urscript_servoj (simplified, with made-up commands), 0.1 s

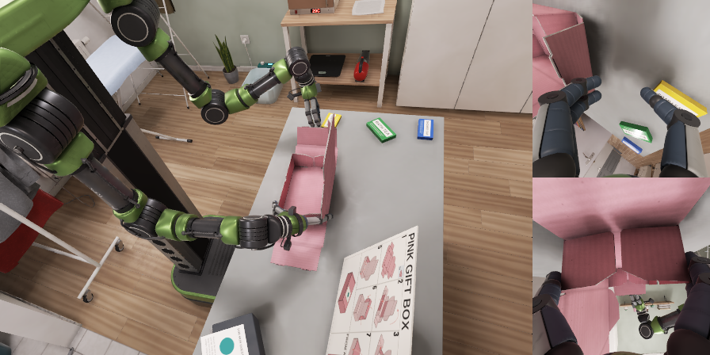R joints 3 0 100 41 -55 -168, 553 -79 933, 8 74 -66, -99 10 0, 126, tips 0 -89 136, 12 85 139, -12 89 137. L joints 17 12 103 -6 -100 -103, 559 304 960, 24 -50 -83, 4 86 -50, 54, tips 0 36 146, 12 -35 146, -12 -35 146. Torso joints 692. Base. Camera 709 -564 1769, -28 57 -78, 96 21 -19
right: servoj([0.0448, 0.0054, 1.7433, 0.7113, -0.9576, -2.9302])
right: rq_move(0)
right: set_thumb([0.000, -0.089, 0.136])
right: set_index([0.012, 0.085, 0.139])
right: set_middle([-0.012, 0.089, 0.137])
left: servoj([0.3049, 0.2068, 1.7953, -0.1052, -1.7439, -1.8022])
left: rq_move(145)
left: set_thumb([0.000, 0.036, 0.146])
left: set_index([0.012, -0.035, 0.146])
left: set_middle([-0.012, -0.035, 0.146])
set_torso([0.692])
set_base([0.000, 0.000, 0.0000])

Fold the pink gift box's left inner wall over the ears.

right: servoj([0.0439, 0.0044, 1.7424, 0.7123, -0.9537, -2.9320])
right: set_thumb([0.000, -0.086, 0.138])
right: set_index([0.012, 0.081, 0.141])
right: set_middle([-0.012, 0.085, 0.139])
left: servoj([0.2281, 0.1796, 1.8283, -0.1028, -1.7777, -1.7207])
left: rq_move(155)
left: set_thumb([0.000, 0.032, 0.145])
left: set_index([0.012, -0.033, 0.146])
left: set_middle([-0.012, -0.033, 0.146])
